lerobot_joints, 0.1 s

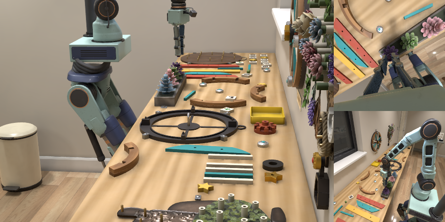R joints -17 9 -21 135 6 37 11, 354 -17 957, 0 0 -100, -34 -94 0, 16. Torso joints 372. Base. Camera 631 -2286 1368, -14 95 -29, 99 14 -3
{"j1.pos": -16.7, "j2.pos": 9.3, "j3.pos": -20.8, "j4.pos": 134.5, "j5.pos": 5.6, "j6.pos": 37.0, "j7.pos": 11.3, "grip.pos": 12, "t1.pos": 371.7, "forward.pos": 0.0, "left.pos": 0.0, "turn_left.pos": 0.0}

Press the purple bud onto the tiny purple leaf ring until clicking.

{"j1.pos": -16.8, "j2.pos": 9.6, "j3.pos": -20.6, "j4.pos": 136.4, "j5.pos": 5.9, "j6.pos": 34.8, "j7.pos": 11.4, "grip.pos": 7, "t1.pos": 371.7, "forward.pos": 0.0, "left.pos": 0.0, "turn_left.pos": 0.0}
